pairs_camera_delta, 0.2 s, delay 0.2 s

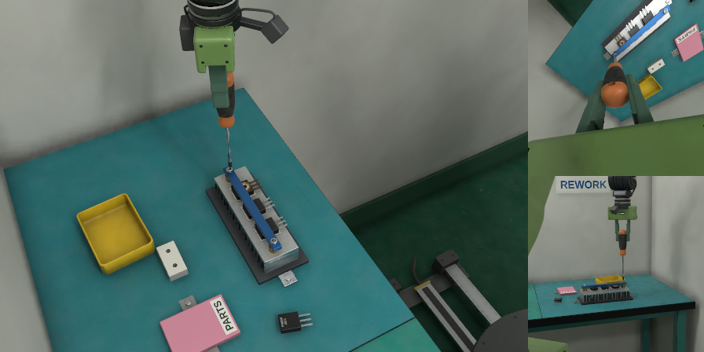R -62 -116 805, 1 65 76, 3 76 -65, 31. Base. Camera 769, -1 -65 -76

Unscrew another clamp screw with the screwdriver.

position x=+0 y=-2 z=+2 rotation rx=+0.3 ry=+24.6 rz=+28.9 grip=-31 | base forward=+0 left=+0 turn_left=+0.0
